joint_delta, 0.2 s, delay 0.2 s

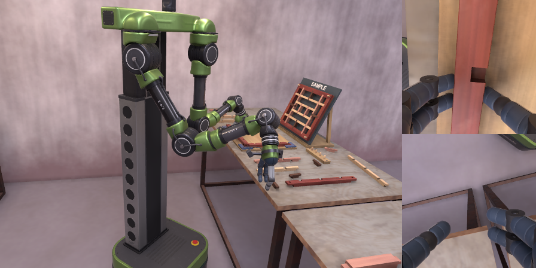R joints -17 25 95 -38 -101 -124, 611 -130 149, 0 0 -100, -60 80 0, 39, tips 0 -29 145, 12 27 147, -12 27 147. L joints 81 -7 116 18 -80 146, 162 583 25, -9 -5 -99, 69 71 -10, 24, tips 0 20 145, 12 -21 147, -12 -21 147. Torso joints 625. Base. Camera 902 -1075 677, -50 80 -34, 84 54 5

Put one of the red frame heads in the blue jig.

R500500499500500500501t500500500i500500500m500500500 L521476506537546470485t500481493i500520492m500519493 B500500500
